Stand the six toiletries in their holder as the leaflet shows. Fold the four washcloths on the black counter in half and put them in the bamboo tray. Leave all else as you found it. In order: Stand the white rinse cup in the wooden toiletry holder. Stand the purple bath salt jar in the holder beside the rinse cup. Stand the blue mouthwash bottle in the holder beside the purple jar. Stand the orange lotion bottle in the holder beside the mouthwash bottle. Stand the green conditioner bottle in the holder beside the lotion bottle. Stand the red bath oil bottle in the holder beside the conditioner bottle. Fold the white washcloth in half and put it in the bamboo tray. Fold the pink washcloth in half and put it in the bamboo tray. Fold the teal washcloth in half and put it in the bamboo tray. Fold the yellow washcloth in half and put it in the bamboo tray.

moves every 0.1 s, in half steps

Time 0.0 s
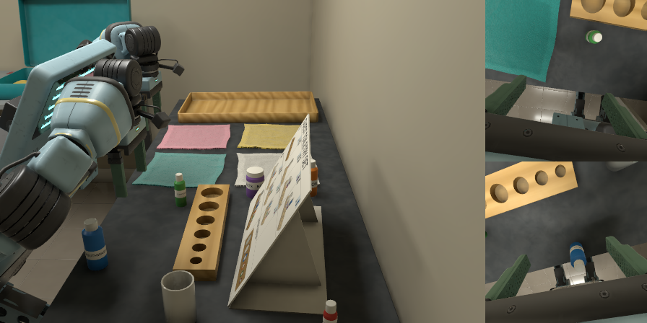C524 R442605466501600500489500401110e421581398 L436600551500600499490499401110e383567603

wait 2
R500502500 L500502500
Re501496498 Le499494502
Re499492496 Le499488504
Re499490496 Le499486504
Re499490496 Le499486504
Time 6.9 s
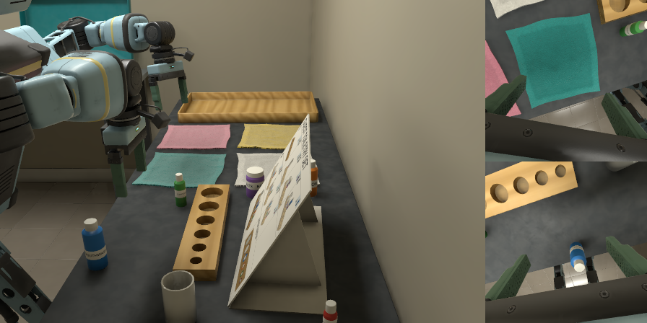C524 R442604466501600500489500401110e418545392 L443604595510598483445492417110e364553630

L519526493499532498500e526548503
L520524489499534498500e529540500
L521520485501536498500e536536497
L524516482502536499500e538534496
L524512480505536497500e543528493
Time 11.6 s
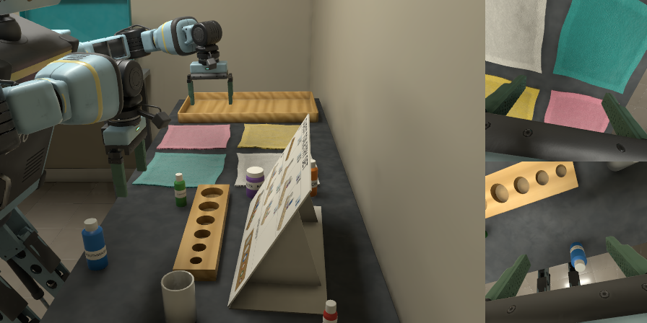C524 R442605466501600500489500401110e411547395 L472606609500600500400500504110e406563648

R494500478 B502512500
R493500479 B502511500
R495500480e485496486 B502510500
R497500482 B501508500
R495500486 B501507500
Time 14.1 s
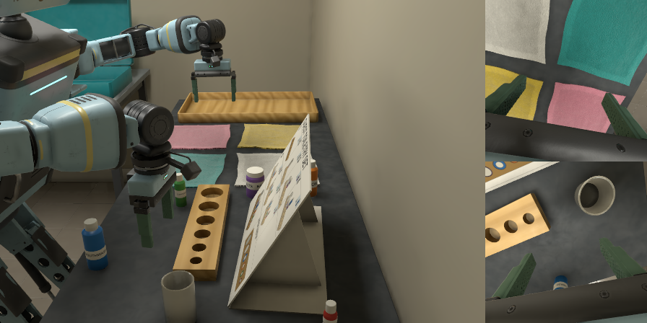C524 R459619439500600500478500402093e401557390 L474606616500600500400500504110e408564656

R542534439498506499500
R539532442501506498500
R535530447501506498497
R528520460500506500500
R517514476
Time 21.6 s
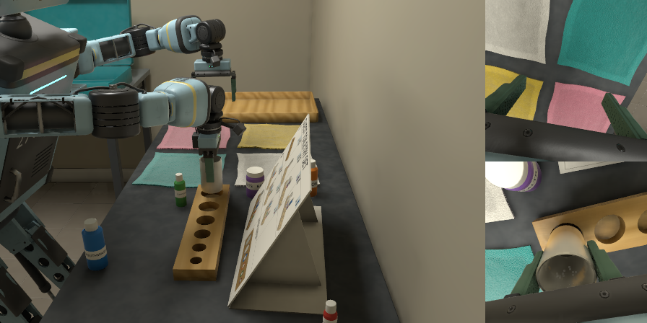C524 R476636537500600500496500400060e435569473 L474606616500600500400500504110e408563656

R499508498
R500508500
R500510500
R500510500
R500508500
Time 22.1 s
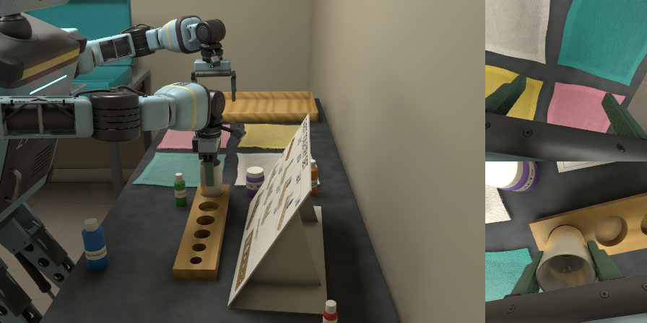C524 R476639537500600500496500400060e435571473 L474606616500600500400500504110e408563656

R500508500
R499510502
R499510502
R500510500
R501510498
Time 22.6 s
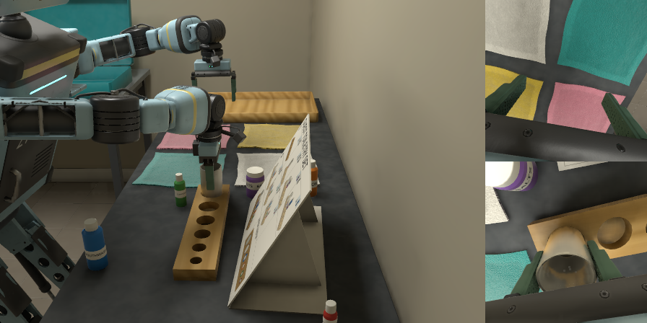C524 R476642537500600500496500400060e435572474 L474606616500600500400500504110e408563656

R500510500
R500508500
R500508500
R500508500
R500510500
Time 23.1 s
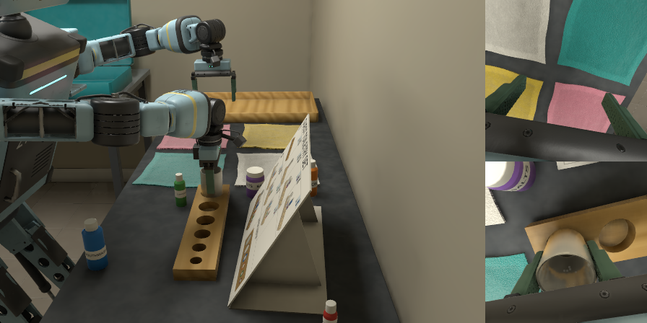C524 R476644537500600500496500400060e435574474 L474606616500600500400500504110e408563656

R500508500
R500500500
hold
hold
hold
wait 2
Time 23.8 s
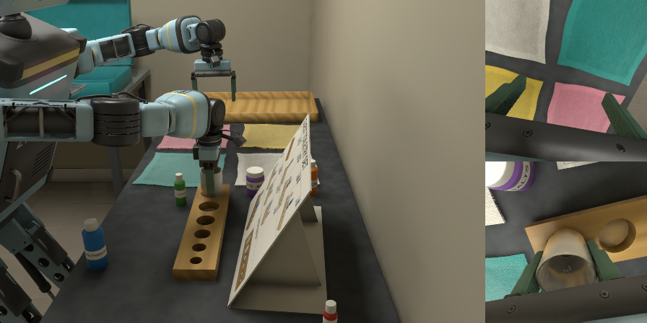C524 R476644537500600500496500400060e434574474 L474606616500600500400500504110e408563656

R500500500500500500518
hold
hold
hold
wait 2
R500488500 L504500493
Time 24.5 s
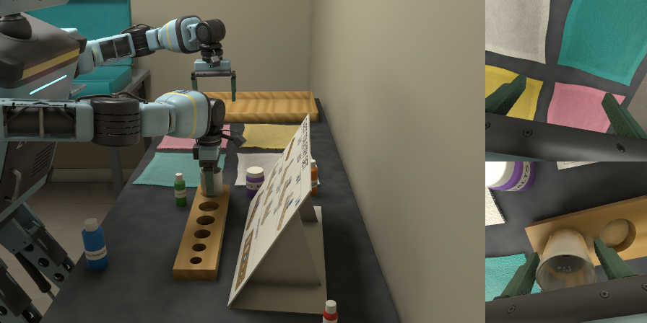C524 R476644537500600500496500400078e435574474 L474606616500600500400500504110e408563656

R500472500 L511502484500498500500
R500450500 L521506470500496500500
R501432498 L528508460500494500496
R497424495499502502500 L530510452500490500500
R494430486499506502500 L530512450500488500497
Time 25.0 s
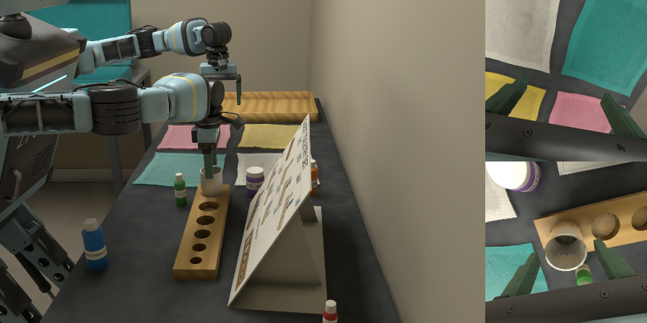C524 R476630537500600500495500400078e435566472 L480607608500600500400500499106e416564651

R484450469500512500500 L528512450500488500500
R475472448500522500500 L529514448500486500500
R467488433500528500500 L529514446500486500500
R462494425500530500500 L527516447500486500495
R461498423499532502500 L526516449500486500500e535500464
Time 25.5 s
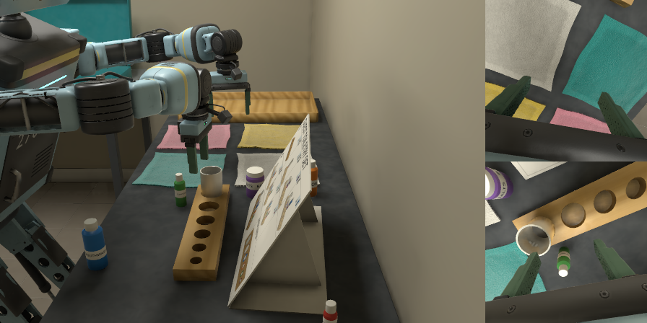C524 R468622523501600500475501403078e436560453 L487611594500600500401500486098e427566641

R461498423499532502500 L526514449500486500500
R460498425499532502500 L528512450500486500500
R460498425499532502500 L529516448498484499495
R460498425499530502500 L527516447498484499500
R457498428499528502497e473484426 L526514449500486500500
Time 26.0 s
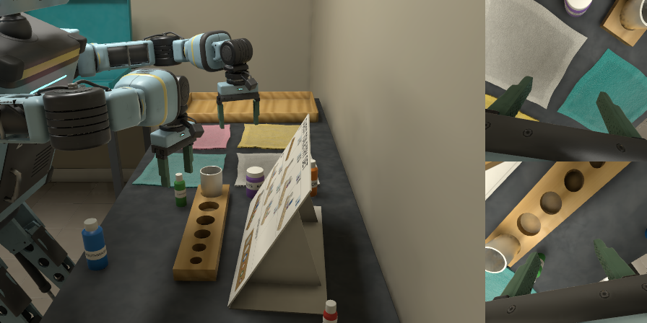C524 R457621502500600500448500415078e432558430 L495616579500600500404500472093e436567630

R450500434498524499500e471486432 L528514450500486500500
R442500440498520499500 L528514450500486500495
R437502443499518502500 L526516449500486500500
R436500445499518502500 L527514447501486498500
R434502445499518502500 L527516447501486498500
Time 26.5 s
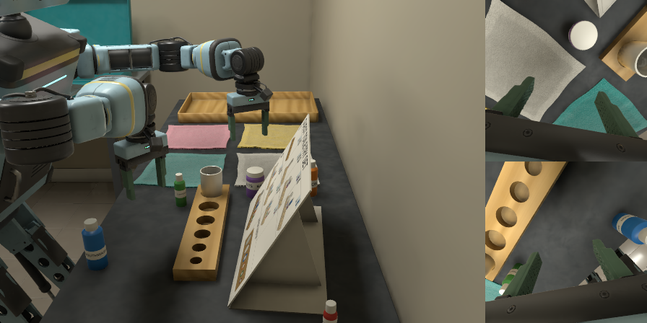C524 R441621486500600500432500427075e422556412 L502619565500600500409500459088e443569615

R434502445500518500497 L524518449500486500495
R436502445500518500497 L520524451500486500500e516504450
R436500447499516502500 L513528454498488499500e511508459
R438500448499516502500 L508532457498488499500e508512463
R443500451499516502500 L502534461500488500497
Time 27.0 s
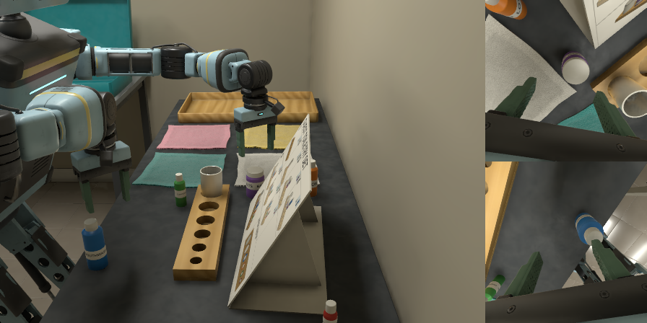C524 R423622471500600500421500439072e409557396 L506626552499600500415499448083e448571602

R456502463500512500500 L502528469501492498500
R473502478498506501500 L501520482500496500500
R488500491498502501500 L502508494500498500500
L501502498
R500500500
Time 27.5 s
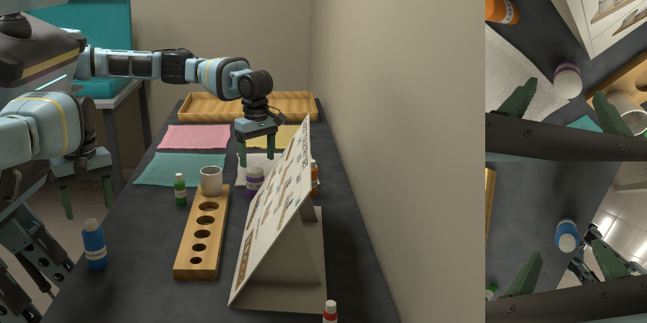C524 R417622466500600500417500444072e403557391 L507631548500600500417500444080e448573598

hold
hold
L498506501
L498514501500500500496
L495526503
L493536502498500499493
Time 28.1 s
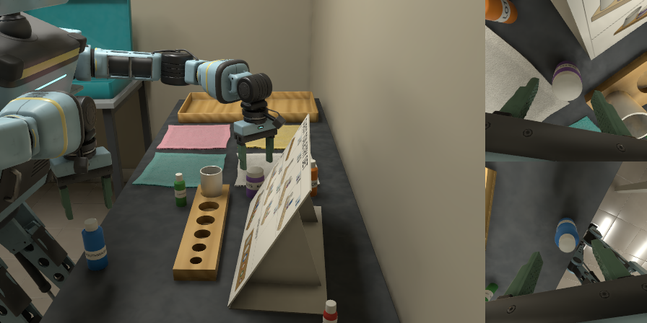C524 R417622466500600500417499444072e403557391 L506634548500600500417500444076e448575599

L493542502
L498544501500500500497
L500544500
L501542498
L500532500
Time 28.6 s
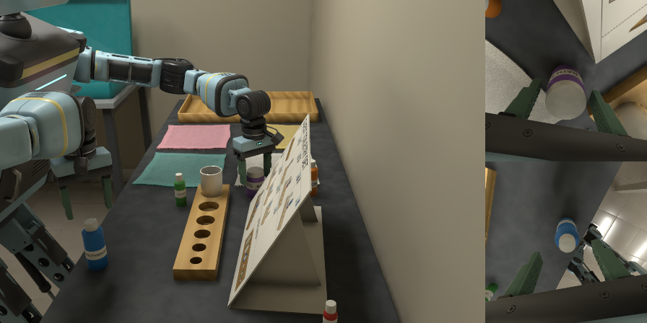C524 R417622466500600500417499444072e403557391 L505646548500600500417500444069e447581598

L500518500
L500508500
hold
L500500500
hold
L500500500500500500495
